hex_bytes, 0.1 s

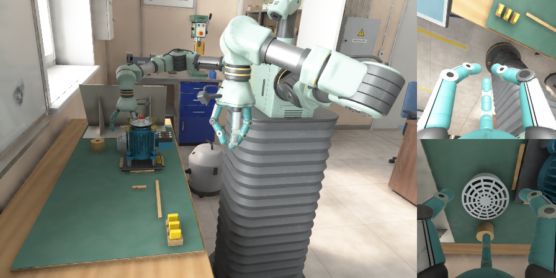R -342 463 1278, 0 100 0, -29 0 -96, 119, tips 0 -68 147, 59 33 147, -58 34 147. L 72 259 672, 0 100 0, -90 0 44, 21, tips 0 19 147, 16 -9 147, -16 -9 146. Base. Camera 576, 2 36 93, 100 -6 0

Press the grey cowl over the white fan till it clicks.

8057FA80780080080028C800800800800800800800800800800800800800800800D95800800800800800800800800800800800800
